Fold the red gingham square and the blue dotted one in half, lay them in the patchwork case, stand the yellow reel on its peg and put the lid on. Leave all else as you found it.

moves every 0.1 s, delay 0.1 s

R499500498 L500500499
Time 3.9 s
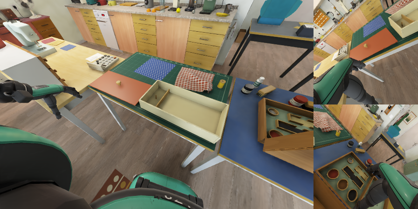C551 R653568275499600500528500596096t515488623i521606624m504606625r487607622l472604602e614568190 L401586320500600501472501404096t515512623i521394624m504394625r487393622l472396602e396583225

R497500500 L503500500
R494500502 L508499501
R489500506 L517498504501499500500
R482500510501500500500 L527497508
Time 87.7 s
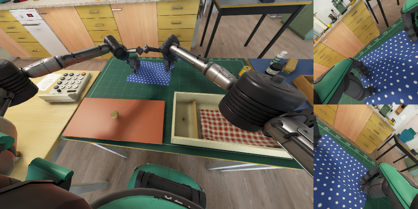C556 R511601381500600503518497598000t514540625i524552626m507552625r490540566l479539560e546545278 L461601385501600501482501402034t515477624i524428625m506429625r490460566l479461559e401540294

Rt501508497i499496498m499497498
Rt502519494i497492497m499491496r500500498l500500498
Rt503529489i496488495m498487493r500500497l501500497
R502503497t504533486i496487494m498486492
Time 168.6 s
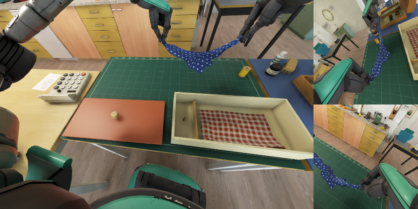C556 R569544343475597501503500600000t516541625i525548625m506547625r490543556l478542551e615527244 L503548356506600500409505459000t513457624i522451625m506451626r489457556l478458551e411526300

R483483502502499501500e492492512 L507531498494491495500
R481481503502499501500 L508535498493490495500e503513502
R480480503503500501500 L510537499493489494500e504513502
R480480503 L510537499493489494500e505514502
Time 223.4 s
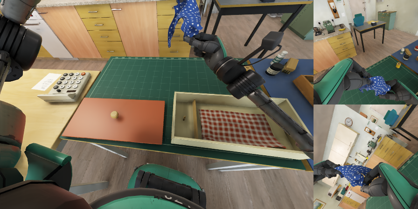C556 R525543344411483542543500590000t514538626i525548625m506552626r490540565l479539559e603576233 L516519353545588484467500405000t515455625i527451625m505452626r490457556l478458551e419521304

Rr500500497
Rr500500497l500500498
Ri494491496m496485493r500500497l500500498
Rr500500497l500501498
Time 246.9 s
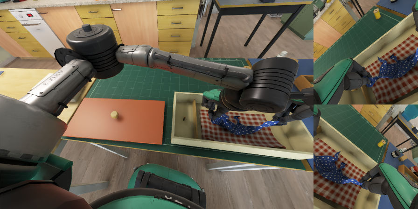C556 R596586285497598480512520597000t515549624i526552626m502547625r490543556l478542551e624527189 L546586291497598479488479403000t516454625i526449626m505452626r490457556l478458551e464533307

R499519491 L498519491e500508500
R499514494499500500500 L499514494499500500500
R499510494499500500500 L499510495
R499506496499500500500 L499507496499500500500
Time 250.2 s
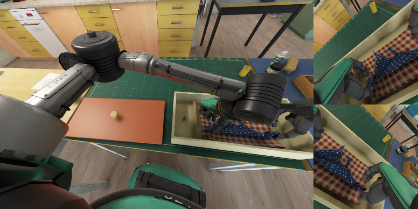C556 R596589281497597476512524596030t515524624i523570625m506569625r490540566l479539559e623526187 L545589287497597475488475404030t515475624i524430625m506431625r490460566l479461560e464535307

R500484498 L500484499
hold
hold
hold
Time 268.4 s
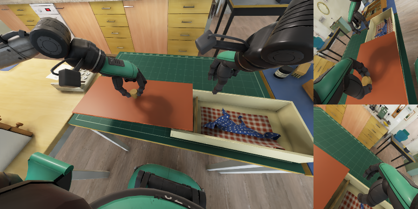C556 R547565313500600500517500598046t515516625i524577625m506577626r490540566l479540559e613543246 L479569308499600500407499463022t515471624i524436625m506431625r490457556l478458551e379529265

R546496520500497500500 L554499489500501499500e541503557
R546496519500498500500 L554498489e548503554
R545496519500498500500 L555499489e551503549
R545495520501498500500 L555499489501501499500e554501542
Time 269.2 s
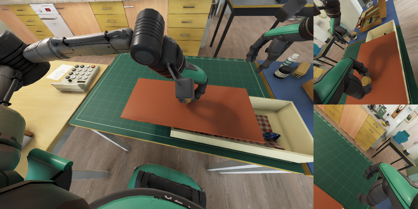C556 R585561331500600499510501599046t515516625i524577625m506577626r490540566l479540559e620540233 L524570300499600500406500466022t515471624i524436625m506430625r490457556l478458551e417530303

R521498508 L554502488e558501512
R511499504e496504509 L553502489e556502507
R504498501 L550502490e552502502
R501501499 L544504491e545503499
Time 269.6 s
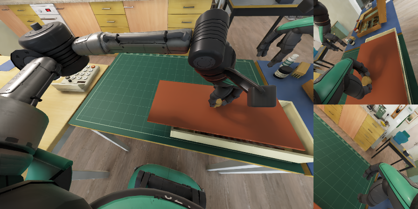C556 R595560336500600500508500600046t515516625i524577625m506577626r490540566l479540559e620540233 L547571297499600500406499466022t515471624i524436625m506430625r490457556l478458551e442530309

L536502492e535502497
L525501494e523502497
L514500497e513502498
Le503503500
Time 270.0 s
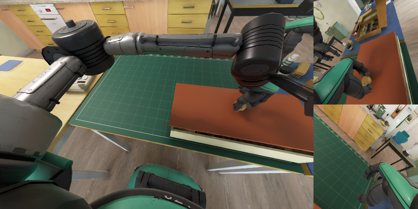C556 R596560336500600500508500600046t515516625i524577625m506577626r490540566l479540559e619540234 L563572294499600500406499467022t515471624i524436625m506430625r490457556l478458551e458530308

L500499499
L499498499500500499500
hold
hold
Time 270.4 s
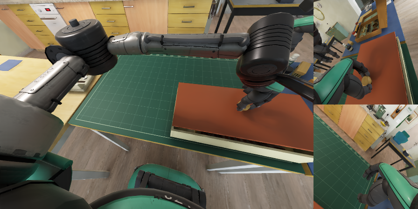C556 R596560336500600500508500600046t515516625i524577625m506577626r490540566l479540559e620540233 L565572293500600500406500466022t515471624i524436625m506430625r490457556l478458551e459530308

hold
L499501498
L498503496500501500500
L498504495
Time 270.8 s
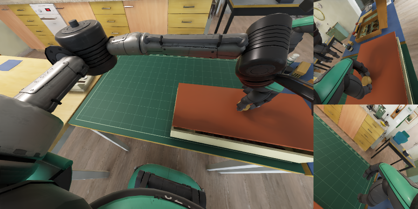C556 R596560336500600500508500600046t515516625i524577625m506577626r490540566l479540559e620540233 L564572293500600500406500466022t515471624i524436625m506430625r490457556l478458551e459530308

L498504495
L499503496
L499502497501501500500
L500501498
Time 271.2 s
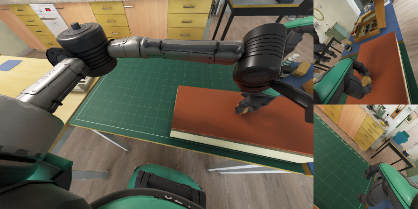C556 R596560336500600500508500600046t515516625i524577625m506577626r490540566l479540559e620540233 L564574292500600500406500467022t515471624i524436625m506430625r490457556l478458551e459531308

hold
hold
hold
L499500498
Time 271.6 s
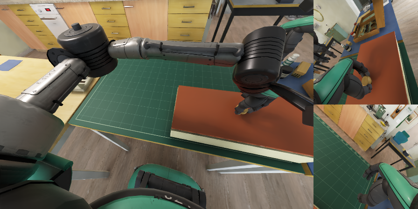C556 R596560336500600500508500600046t515516625i524577625m506577626r490540566l479540559e620540233 L564575292500600500405500468022t515471624i524436625m506430625r490457556l478458551e459532308

L499502498
L499504498
L499505498
L499505498
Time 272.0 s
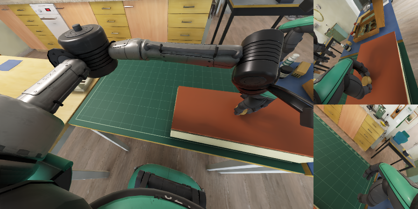C556 R596560336500600500508500600046t515516625i524577625m506577626r490540566l479540559e620540233 L564576292500600500405500468022t515471624i524436625m506430625r490457556l478458551e459532308

L499505499
L499506498
L499507498
L499506498
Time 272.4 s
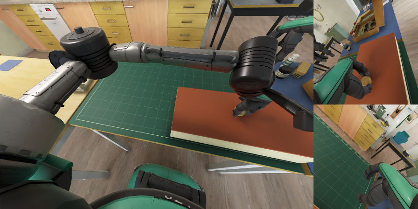C556 R596559336500600500508500600046t515516625i524577625m506577626r490540566l479540559e620540234 L564578292500600501405500468022t515471624i523436625m506431625r490457556l478458551e459533308

L500499499500500500500
hold
hold
hold
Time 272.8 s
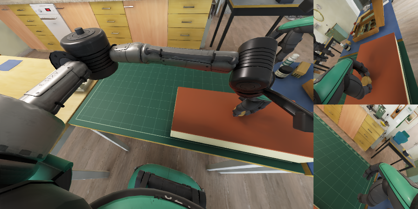C556 R596560336500600500508500600046t515516625i524577625m506577626r490540566l479540559e620540234 L564578292500600501405501468022t515471624i523436625m506431625r490457556l478458551e459534308

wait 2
L499501499t501485496i499507498m500508497
Lt501494498i500503499m500503499
L499501499500500501500t500501500i500499500m500499500
Lt500501500m500499500
Lt500502500i499498500m500499500
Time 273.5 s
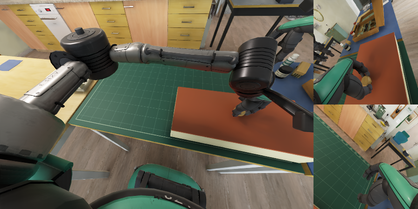C556 R596559336500600500508500600046t515516625i524577625m506577626r490540566l479540559e620540234 L564578292500600501405500468025t515472624i524435625m506429625r490457556l478458551e459534308

Lt500502500i500498500m500498500
Lt500505500i500495500m500496500
Lt500510500i500488500m500491500r500501502l500500503
Lt500510500m500493500r500502506l500501504
Li500494500m500498500r500501504l501502506
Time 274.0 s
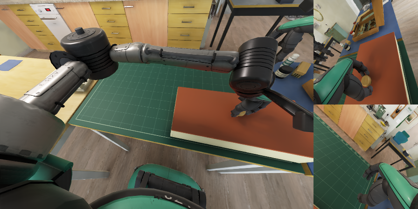C556 R596560336500600500508500600046t515516625i524577625m506577626r490540566l479540559e620540234 L564578292500600501405500468037t515478624i524428625m506424625r490457556l478458552e459534308

Lr500503504
Lr500502504l500500502
Ll500500502
hold
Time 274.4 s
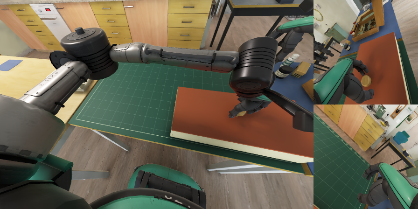C556 R596559336500600500508500600046t515516625i524577625m506577626r490540566l479540559e620540234 L564578292500600500405500468048t515484624i524422625m506422625r490461563l479460557e459534308

Lr500499502
Lm501500500l500501501
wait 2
L500497499
L499493499
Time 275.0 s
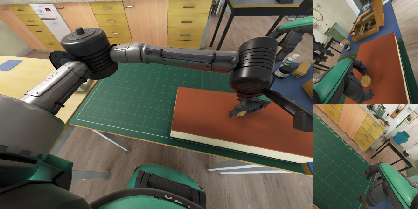C556 R596559336500600500508500600046t515516625i524577625m506577626r490540566l479540559e620540234 L564578292500600500405500468048t515485624i524422625m507422625r490460566l478461560e459534308

L499487499
L498481499
L495476499
L490474501
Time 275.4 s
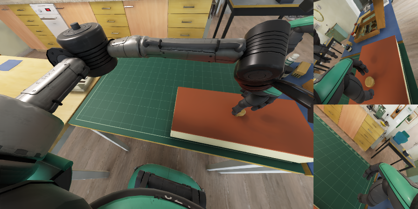C556 R596559336500600500508500600046t515516625i524577625m506577626r490540566l479540559e620540234 L563572292500600501405500468048t515485624i524422625m507422625r490460566l478461560e459531308

L487476502
L486481502
L488486501
L491491500e492496501
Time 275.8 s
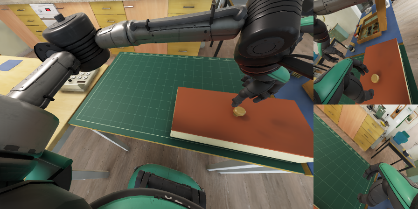C556 R596559336500600500508500600046t515516625i524577625m506577626r490540566l479540559e620540234 L558562293500600501405500468048t515485624i524422625m507422625r490460566l478461560e455527309

L495495500e495497500
hold
hold
hold
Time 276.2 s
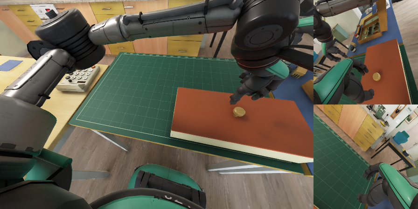C556 R596560336500600500508500600046t515516625i524577625m506577626r490540566l479540559e620540234 L557561293500600501405500468048t515485624i524422625m507422625r490460566l478461560e453526309

hold
hold
hold
hold
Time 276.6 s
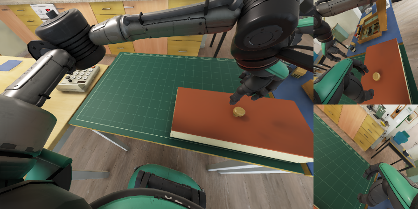C556 R596560336500600500508500600046t515516625i524577625m506577626r490540566l479540559e620540234 L557561293500600500405500468048t515485624i524422625m507422625r490460566l478461560e453526309

hold
hold
hold
hold
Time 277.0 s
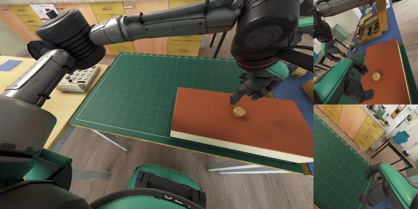C556 R596560336500600500508500600046t515516625i524577625m506577626r490540566l479540559e620540234 L557561293500600501405500468048t515485624i524422625m507422625r490460566l478461560e453526309

done
